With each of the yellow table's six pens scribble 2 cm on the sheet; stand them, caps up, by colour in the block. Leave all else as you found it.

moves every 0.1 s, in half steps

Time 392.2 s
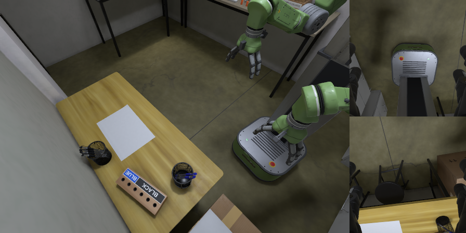C555 R570630409500600500556500417126t518426647i518574647m482574647r482426647e637595437 L586650320500600500444500583126t518574647i518426647m482426647r482574647e657608344

R503498500 L503498500t500499500i500501500m500501500r500499500
R496498510503498503500t500506500i500494500m500494500r500506500 L498496490494500500500t500494500i500506500m500506500r500494500
R489498525509496508500t500512500i500489500m500489500r500511500 L493492475486500504500t500488500i500512500m500512500r500488500
R474496549518494513500t500511500i500489500m500489500r500511500 L483480450472500507500t500488500i500512500m500512500r500488500
R459492576529488518500t500509499i500489499m500489499r500511499 L472468424458500511500t500491500i500511500m500511500r500489500
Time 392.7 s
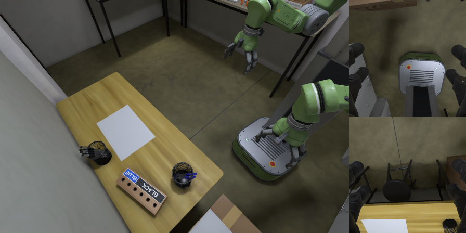C555 R565630418493599509558512420109t518438647i518563647m482563647r482438647e637595438 L583647312497599485444511582107t518562647i518438647m482438647r482562647e656608344

R444484598540484525500t500506500i500489500m500489500r500511500e503498503 L458452406446502516500t500494500i500511500m500511500r500489500
R436476609545482530500t500505500i500489500m500489500r500511500 L449438398439504517500t500495500i500511500m500511500r500489500
R432464614551482530500t500505500i500488500m500488500r500512500 L443422402437504522500t500495500i500511500m500511500r500489500
R434450612554480530500t500507500i500489500m500489500r500511500 L437410411438506524500t500494500i500511500m500511500r500489500
R436436607555480528500t500508500i500489500m500489500r500511500 L434402427440510527500t500493500i500511500m500511500r500489500
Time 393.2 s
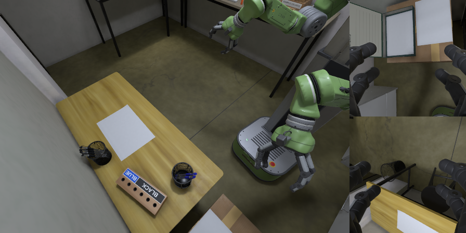C555 R546620448464581546561558446083t518447647i518546647m482546647r482454647e638598438 L567627284479574436442543569083t518553647i518454647m482454647r482546647e651605344

R440426602558478528500t500508500i500488500m500488500r500512500 L432392441442512528500t500492500i500511500m500511500r500489500
R442414594562478527500t500509500i500488500m500488500r500512500 L434384457445514528500t500491500i500512500m500512500r500488500
R445402585565478526500t500509500i500488500m500488500r500512500 L432378471446518530500t500491500i500512500m500512500r500488500
R450394571566476525500t500509500i500488500m500488500r500512500 L430378488448520528500t500491500i500512500m500512500r500488500
R455388553569474525500t500510500i500488500m500488500r500512500 L429378504450524528500t500490500i500512500m500512500r500488500
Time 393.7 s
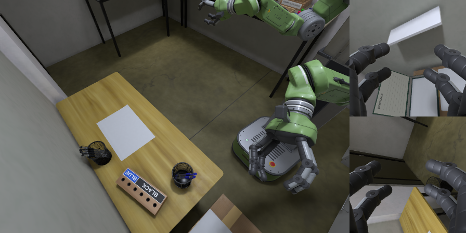C555 R529594471437535570550586502052t518461647i518529647m482529647r482471647e639602439 L547594275455529416438558553053t518539647i518471647m482471647r482529647e647603345

R458384535571472523500t500512500i500494500m500494500r500506500 L432376519453526528500t500488500i500506500m500506500r500494500
R464386519570472520500t500512500i500495500m500495500r500505500 L435380533455530526500t500488500i500506500m500506500r500495500
R472390499572472519500t500512500e517502502 L435382549455534526500t500488500r500497500
R476398481572472516500t500502499i500493498m500493498r500507498e516504501 L438388563456536525500t500497499i500508498m500508498r500491498e494494500
R483412465569470513500t500506498i500487496m500487496r500513496 L443396578459538522500t500498500i500501500m500501500r500499500e489488503
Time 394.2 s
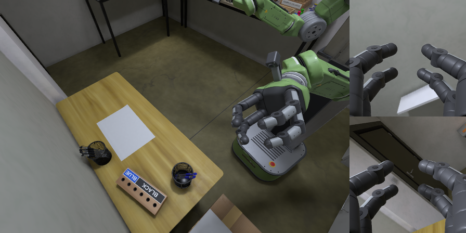C555 R520563472419480555528570566029t518475646i518520646m482520646r482480646e642604439 L528562288430483430438564546029t518525647i518480646m482480646r482520646e643600346

R488422451570470512500t500502500i500498500m500498500r500502500 L445404588461540519500t500497500e488486505
R493436437569468511500t500508499i500494499m500494499r500506499 L450414600461542516500e485486502
R498454425568468508500t500500501i500507502m500507502r500493502 L455424610461544513500e486490504
R503472428561470504500t500500501 L466440607465542509500i500499500m500499500e489490503
R507488439550476502500t500498501 L476458592472536504500e492490500
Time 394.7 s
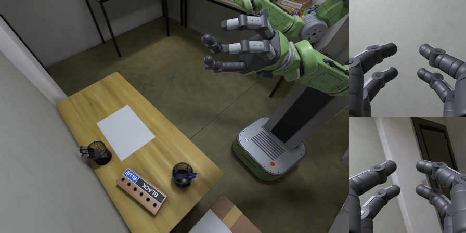C555 R518550454412454512502521598025t518478647i518520646m482520646r482480646e645606439 L515541316415457469447573544027t518522647i518478647m482478647r482522647e640596347

R510498444543478501500 L482470583476532503500
R511504446540478501500 L486476581476532503500
R514514445541478499500 L490482583476532500500
R516522444541478496500 L493488585476532497500
R520528442542476495500 L495494592476534494500
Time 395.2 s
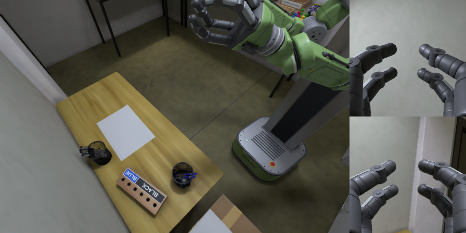C555 R520554438412458477483484597027t518478647i518521646m482521646r482479646e646608438 L510536340411455504460582540028t518521647i518478647m482478647r482522647e639591348

R525548436552472493500 L499506612471542490500
R533572430559466488500 L502520629464548483500
R542592436562464486500 L510540633459550477500
R551604446561464483500 L519556625458548472500
R559610459561464480500 L530574610456546465500
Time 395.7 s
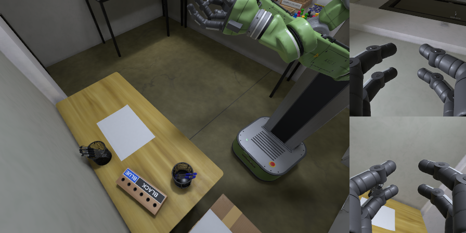C555 R531578421422492437453441566027t518478647i518521646m482521646r482478646e649608436 L512547375417482553491598520028t518521647i518478647m482478647r482522647e637583350

R564614471558466477500 L537586596453544460500
R564606485553470477500 L548598573451538456500
R558592496544474481500 L555604550448532453500
R544568499532480486500 L562606524445526450500
R530542500521486489500 L568600502444522449500
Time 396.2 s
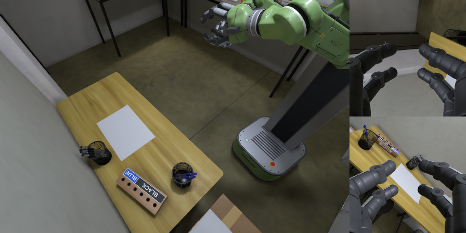C555 R545603418440530426432432527027t518478647i518521646m482521646r482478646e651607435 L526576390441543568532590471028t518521647i518478647m482478647r482522647e636576352

R516518501 L571592478442516451500
L574578459442510453500
L576562445444508458500
L579548436447506460500
L573532437453502466500
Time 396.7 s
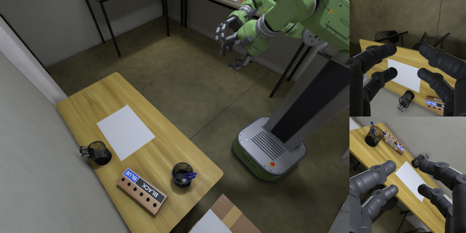C555 R546605418442533426430432524027t518478647i518522646m482521646r482478646e650607435 L546596376472588538557548433028t518521647i518478647m482478647r482522647e636568355

L564520444459502474500
L549510461471502482500
L533504476482502487500
L516500488
hold
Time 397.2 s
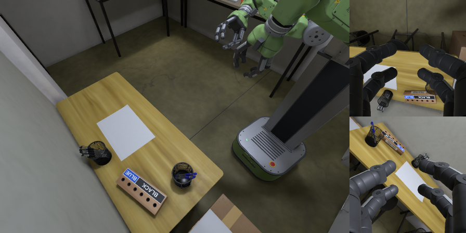C555 R546605418442533426430432524027t518478647i518522646m482521646r482478646e650607435 L555598368483596521560527425028t518521647i518478647m482478647r482522647e638565356

hold
Le513468501
Re500502500 Le511468499
hold
hold
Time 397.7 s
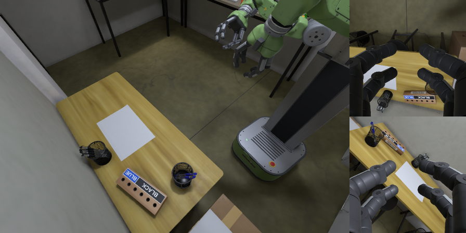C555 R546605418442533426430432524027t518478647i518522646m482521646r482478646e650607435 L555598368484596521560527425028t518521647i518478647m482478647r482522647e639560356

hold
L503498500
hold
R504498498 L506498500
R506496497
hold
L504498498
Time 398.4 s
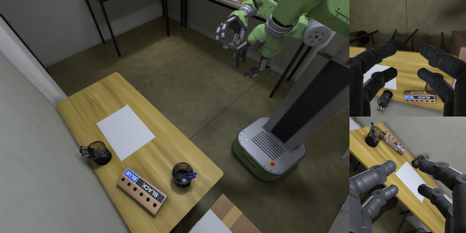C555 R546605418442533426430432524027t518478647i518522646m482521646r482478646e651607435 L555598368484596521560527425028t518521647i518478647m482478647r482522647e640561356

L504498498
hold
B502499502
B509495509
B518489517
R496502499 B527484526
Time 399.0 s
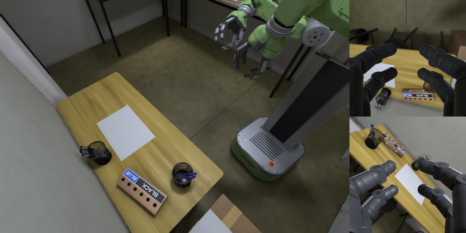C555 R544604414444533424430432523027t518478647i518522646m482521646r482478646e645607434 L554597364482596521562527427028t518521647i518478647m482478647r482522647e636561354

B535481533
B542477540
B547474545
B551472548
B554472551
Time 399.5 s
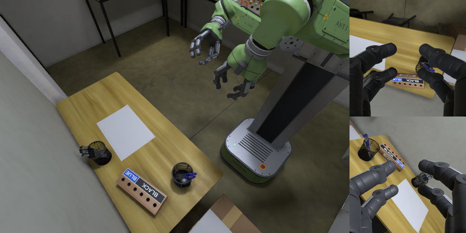C555 R516605389456533416427433511027t518478647i518522646m482521646r482478646e616607424 L534598341480596518573527437028t518521647i518478647m482478647r482522647e619561344

B555471552
B554471552
B551472549
B548475546
B543477541
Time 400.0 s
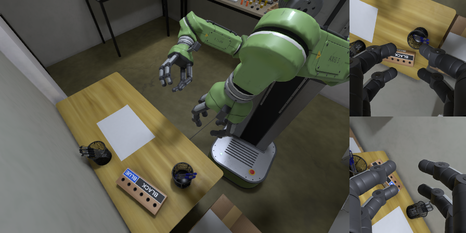C555 R490605352473533410426433497027t518478647i518522646m482521646r482478646e582607406 L517598309477596514584527452028t518521647i518478647m482478647r482522647e601561328

B536480535
B529484528
B521488520
B512493511
hold
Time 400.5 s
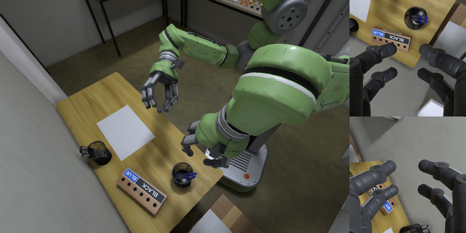C555 R481605332482533408427433490027t518478647i518522646m482521646r482478646e567607394 L511598291476596512588527460028t518521647i518478647m482478647r482522647e593561319

hold
hold
hold
hold
hold
